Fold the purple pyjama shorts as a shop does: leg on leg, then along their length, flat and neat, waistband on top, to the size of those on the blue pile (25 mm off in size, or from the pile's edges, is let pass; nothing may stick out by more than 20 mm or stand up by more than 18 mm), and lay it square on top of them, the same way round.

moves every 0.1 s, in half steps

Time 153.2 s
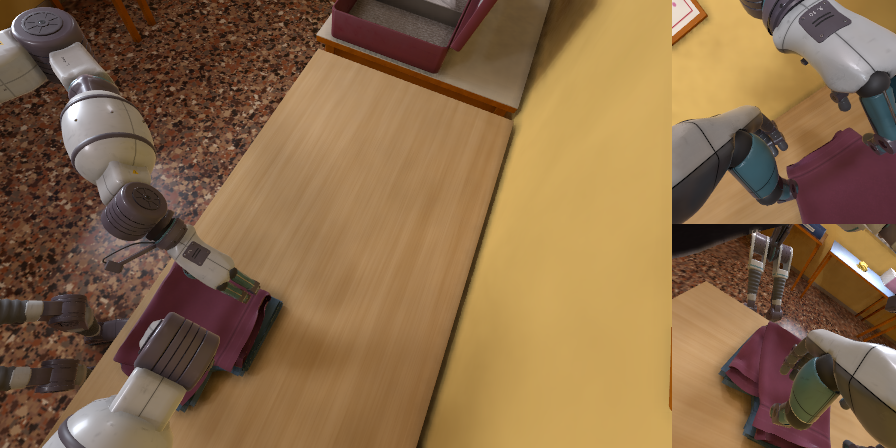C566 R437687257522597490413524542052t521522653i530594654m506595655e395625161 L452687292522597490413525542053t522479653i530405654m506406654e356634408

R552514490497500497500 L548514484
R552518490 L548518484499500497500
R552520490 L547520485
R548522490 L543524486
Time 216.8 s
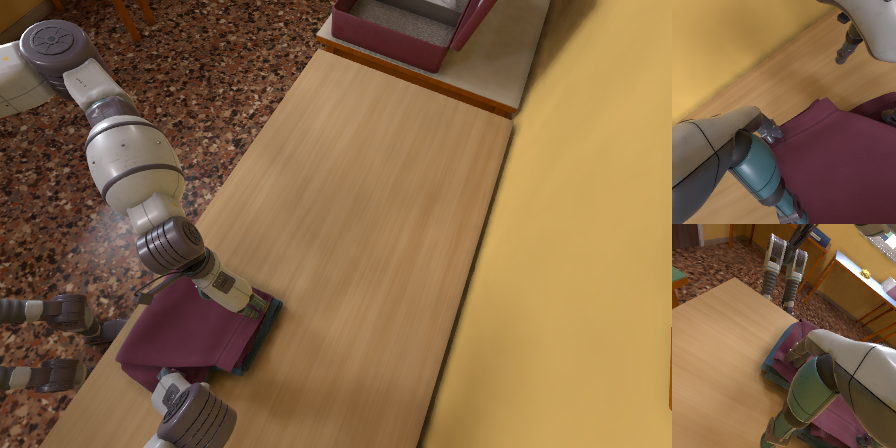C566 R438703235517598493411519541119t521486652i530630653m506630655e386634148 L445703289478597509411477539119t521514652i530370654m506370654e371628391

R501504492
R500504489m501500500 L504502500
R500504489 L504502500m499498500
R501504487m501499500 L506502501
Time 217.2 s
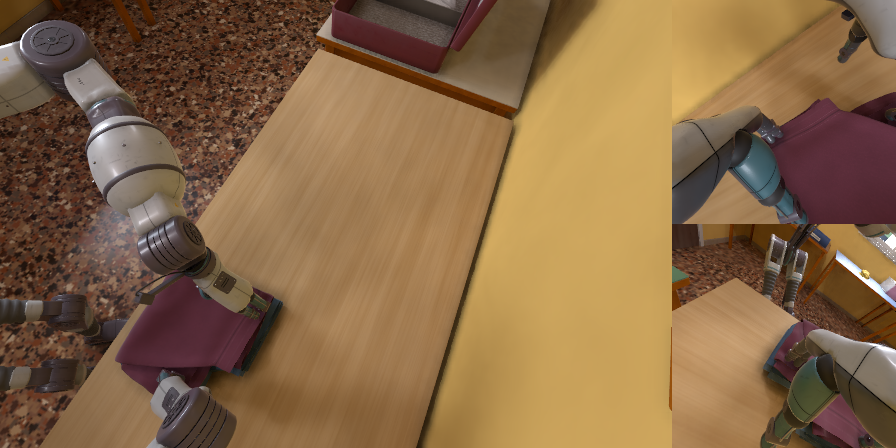C566 R437704233517598493411518541119t521486652i530630653m505631654e385634147 L446703289478597509411477539119t521514652i530370654m506371654e371628391

R501504487 L506504501
R501504487m502498500 L506502502i499499500
R502504490 L504502502
R501504492 L504502502m499497500
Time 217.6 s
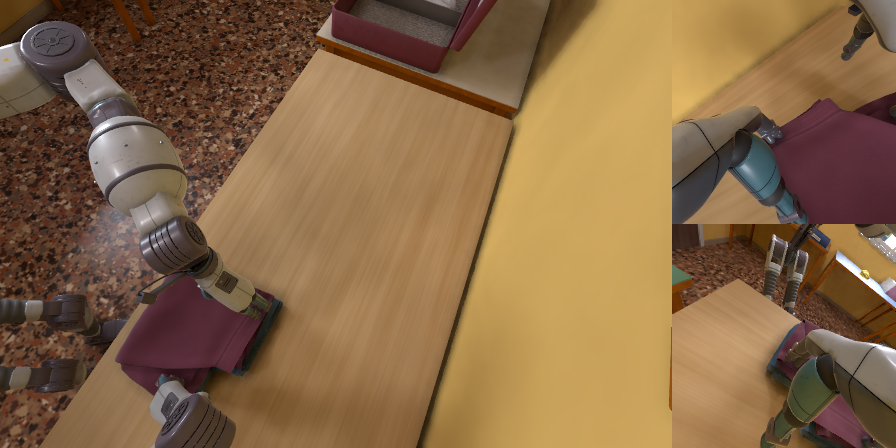C566 R437704231517598493411518542119t521486652i530630653m505631654e384634145 L446703289478597509411477539119t521514652i529371654m506371655e371628390

R501504492m502498501 L504504500
Lm499497500
R502504494 Li501498499
R502504496m502497501 L502502501m499496500
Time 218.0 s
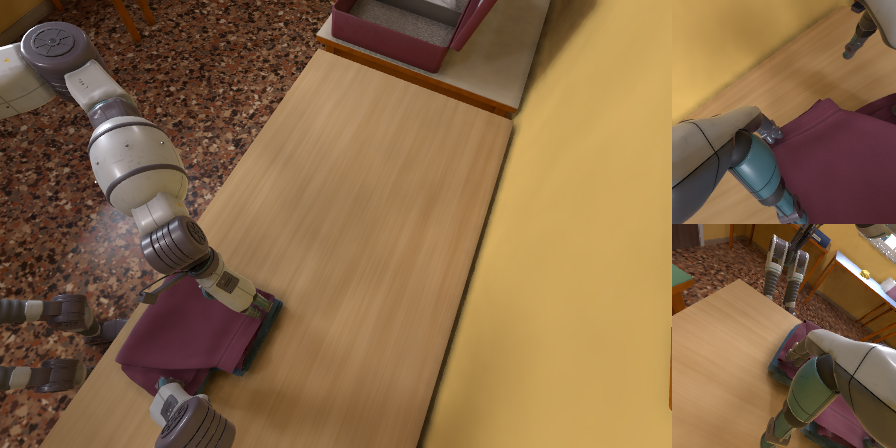C566 R438704231517598493411518542119t521486652i530630653m506631654e384634145 L447703289478597509411477539119t521514652i529372654m506371655e372629390

Li501497499
hold
Li500495498m500497499
Rm502497501 Li500496498
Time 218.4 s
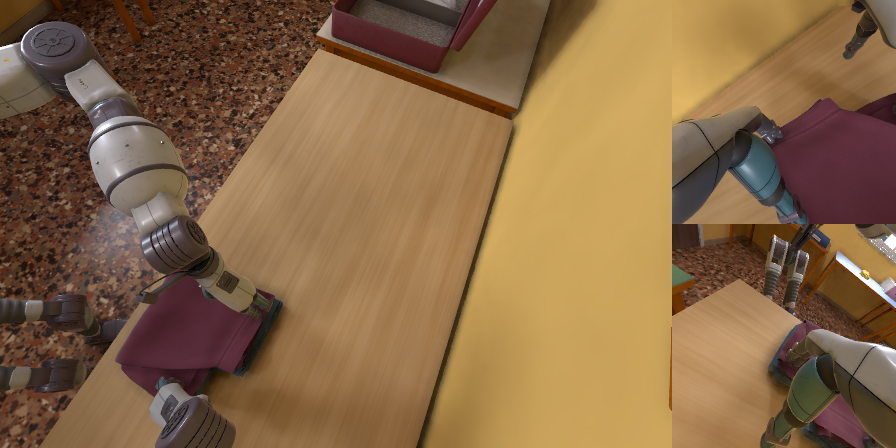C566 R438704230517598493411518542119t521486652i530630653m506631654e384634145 L447703289478597509411477539119t521514652i530371654m506370655e372629390

Li500498499m500497499
Rm502496501
hold
R502506496
R501506494 L502504501i500495498
R501506492 L504504502i500494498
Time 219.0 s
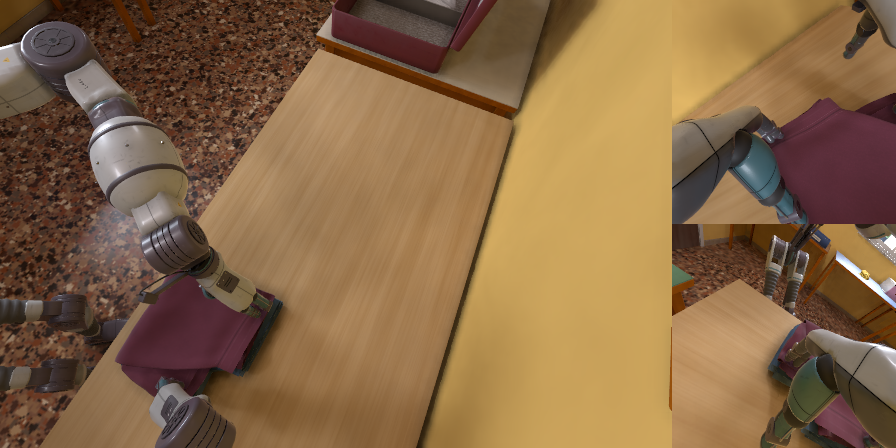C566 R437704230517598493411518542119t521486652i530630653m506631655e384634145 L447703289478597509411477539119t521514652i530373654m506369654e372629390

R499506491e499492497
R500506489 L504502500i500494498
R500506489496498498500 L506502501i500498499
R500506489 Li500502501
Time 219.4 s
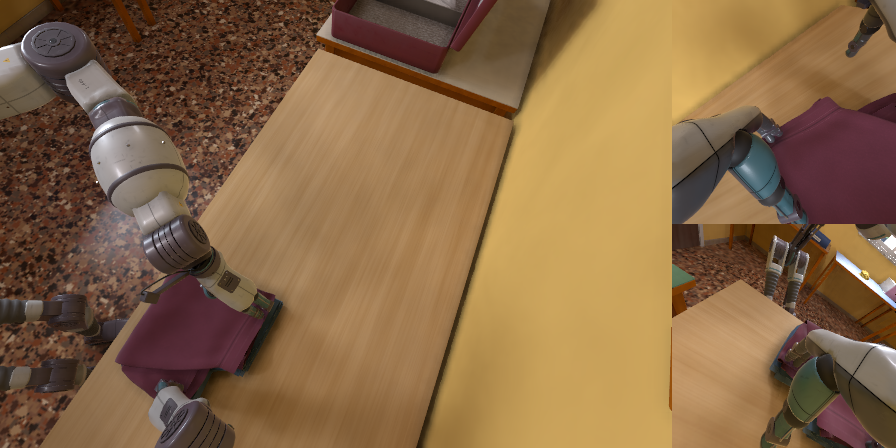C566 R437704229517598493411518542119t521486652i530630653m506630654e383633144 L448703290478597509411477539119t521514652i530367653m506369654e372629390

R500506489 L504502502m499498500
R500506489 L504502502
R500506489 Lm499499500
R499506491
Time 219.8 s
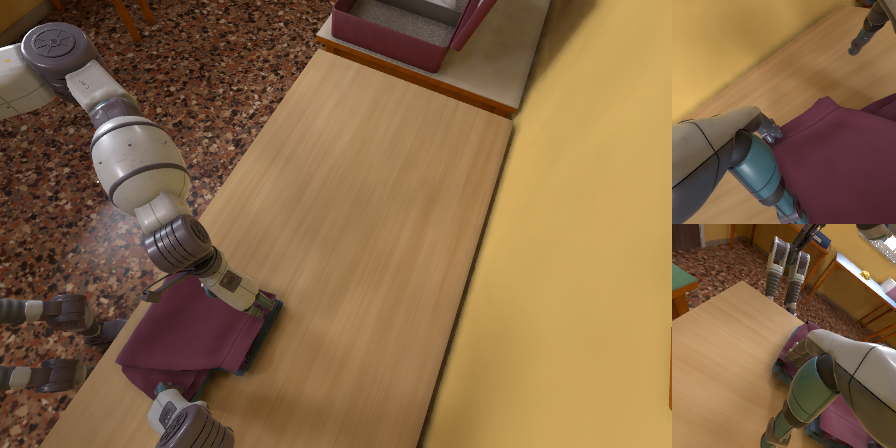C566 R437704228517598493411518542119t521486652i530630653m506630654e383633143 L448703290478597509411476539119t521514652i530370653m506369654e372629390

hold
hold
hold
Lm499499500
hold
hold
Rm502498501
hold
Lm499500500
hold
hold
Rm502498500
L502502501
hold
hold
Rm503499501
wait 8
Lm500499500
hold
R503506499
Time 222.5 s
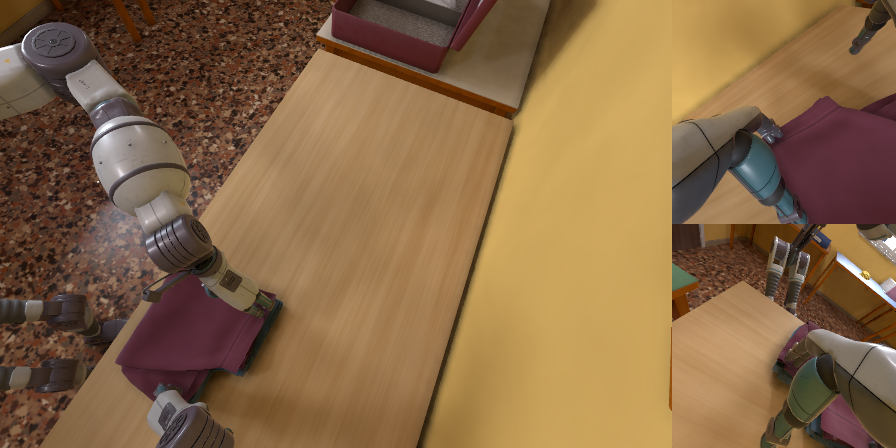C566 R437704228517598493411518542119t521486652i530630653m506630655e382633143 L448703290478597509411476539119t521514652i530370653m506370654e372629390

R502504501 L503500499
R501498503m502499500 L503494499
R502492501 L501488498e503484497
R502484501 L500482500m499499500
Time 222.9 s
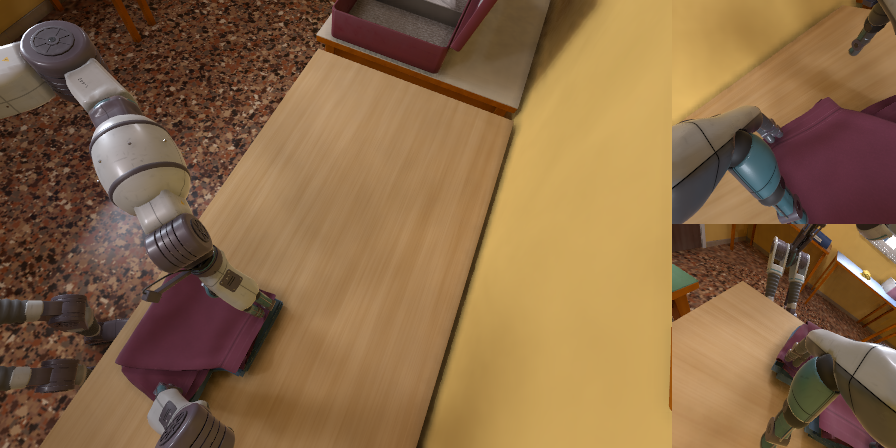C566 R438703228517598492411519541119t521486652i530630653m507630654e383633144 L448702290478597509411476539119t521514652i530370653m506369654e372628390

R501478498m500499500 L500476500
R500468500 L502468501m500501500
R499462502m498500500 L499462502
R499458508m498501500e502480501 L496460505
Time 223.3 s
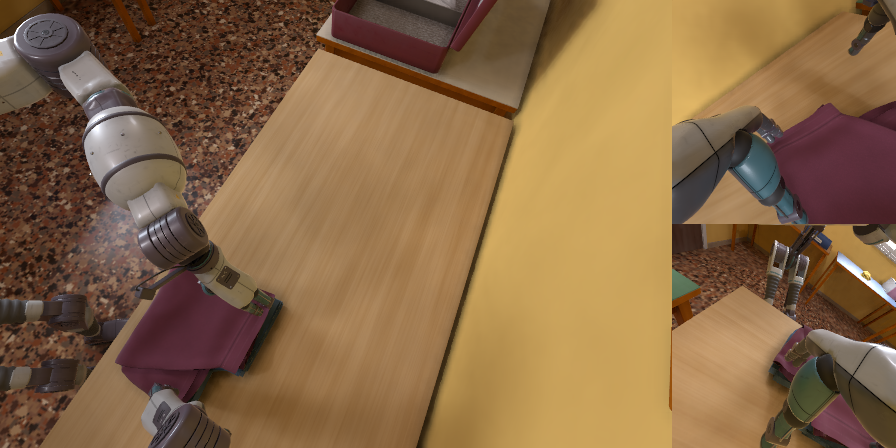C566 R438696228518598492411519541119t521486652i530630653m507629655e383631143 L448695290478597509411476539119t521514652i530370653m506370654e372625390

R495460513e505478504 L491460511499500497500
R491460522500502500500e505480504 L484462522498500495500
R484464532e509486510 L474464530498500495500
R479466543500502500500e513488516 L467466538498500495500
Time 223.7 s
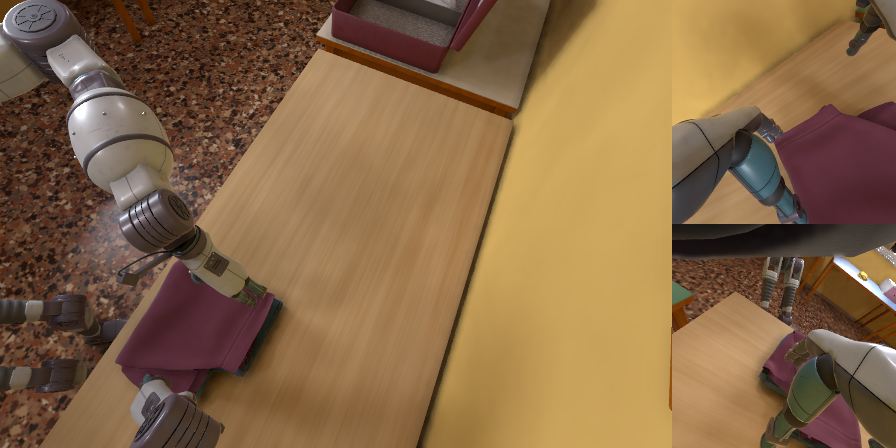C566 R435688233518598492411519542119t521486652i530630653m506630655e384627144 L445687295481598508410480539119t521514652i530370653m506370654e368621396

R476468553499502502500e517488522 L462468543
R472472556e517490522 L458474547499500497500
R471474557500502500500e517492522 L456474547497500497500
R469476557e518492525 L456476547497500497500
